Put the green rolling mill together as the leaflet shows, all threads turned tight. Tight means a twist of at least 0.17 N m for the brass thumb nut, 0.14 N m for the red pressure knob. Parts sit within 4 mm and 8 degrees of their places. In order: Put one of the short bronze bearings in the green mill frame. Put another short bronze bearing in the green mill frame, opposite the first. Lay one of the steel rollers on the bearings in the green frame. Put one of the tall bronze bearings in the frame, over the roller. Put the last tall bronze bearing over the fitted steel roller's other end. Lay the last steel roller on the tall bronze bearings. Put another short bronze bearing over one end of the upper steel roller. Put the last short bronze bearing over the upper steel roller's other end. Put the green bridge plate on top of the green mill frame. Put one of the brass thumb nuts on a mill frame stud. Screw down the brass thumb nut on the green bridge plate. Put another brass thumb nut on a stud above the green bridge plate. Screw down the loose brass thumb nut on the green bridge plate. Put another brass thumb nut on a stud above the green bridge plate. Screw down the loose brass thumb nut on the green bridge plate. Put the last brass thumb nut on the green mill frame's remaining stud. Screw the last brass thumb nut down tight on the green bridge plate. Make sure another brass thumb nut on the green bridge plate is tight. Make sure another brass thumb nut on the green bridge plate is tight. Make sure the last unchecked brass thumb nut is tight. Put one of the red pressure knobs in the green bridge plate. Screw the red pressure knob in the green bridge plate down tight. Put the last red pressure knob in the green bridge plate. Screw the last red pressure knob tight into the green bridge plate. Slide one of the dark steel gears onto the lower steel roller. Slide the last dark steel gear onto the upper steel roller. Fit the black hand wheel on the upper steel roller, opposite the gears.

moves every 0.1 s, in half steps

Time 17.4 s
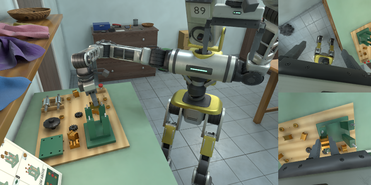C531 R450625438516599505530500405026e451583506 L561547381500600500409500541110e615522419

R500504500501498502500
R502506499
R502504499
hold
hold
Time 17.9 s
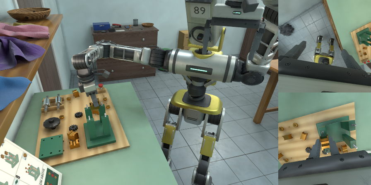C531 R450626438515599505531501405026e451583506 L561547381500600500409500541110e615522419

R500520500
R500540500
R500550500
R500552500
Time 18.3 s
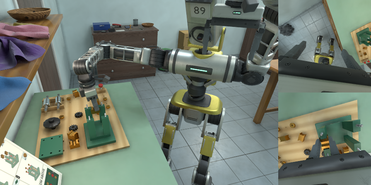C531 R449634438515599505531500405026e451585506 L561547381500600500409500541110e615522419

R500552500
R500552500
R500548500
R500540500
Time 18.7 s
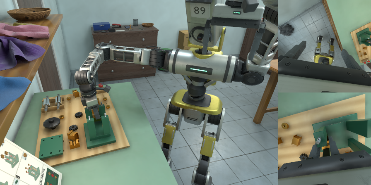C531 R449645438515599505531500405026e451587507 L561547381500600500409500541110e615522419

R500522500
R500506500
hold
hold
R500500500
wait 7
